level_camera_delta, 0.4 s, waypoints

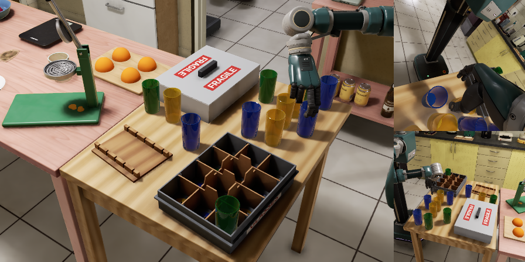R 295 698 970, 0 100 0, 15 0 -99, 66, tips 15 6 124, 24 87 125, 6 87 125, -10 40 66, -21 39 59. Camera 832, 0 63 77, 100 0 0

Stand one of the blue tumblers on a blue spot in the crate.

R526506536501496500499t500500500i500500500m500500500l500500500
